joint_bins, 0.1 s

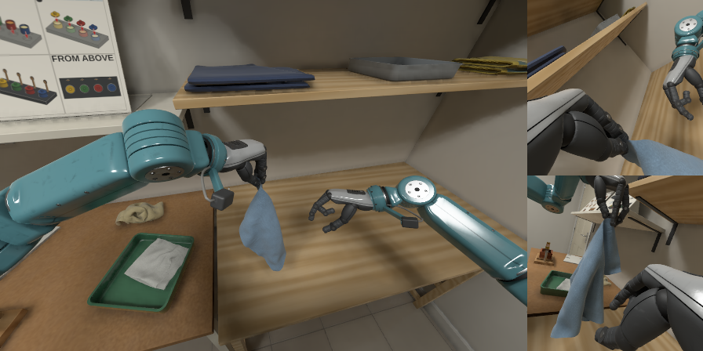R joints 10 58 -3 113 110 -59 -26, 404 -228 242, -9 58 -81, 67 64 38, 18, tips 15 24 125, 16 70 125, 6 43 75. L joints 86 21 -67 118 52 -69 44, 449 -70 382, 22 -26 -94, -60 72 -34, 0, tips 13 -41 125, 21 -51 126, 4 -49 124. Torso joints 327. Base. Head -12 38. Camera 146 -18 635, 77 -16 -62, -21 -98 0

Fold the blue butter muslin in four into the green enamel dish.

126 128 129 129 128 130 132 47 128 128 128 128 128 128 128 128 128 128 129 128 128 132 131 122 0 128 128 128 128 128 128 128 128 128 128 128 128 128 128 128
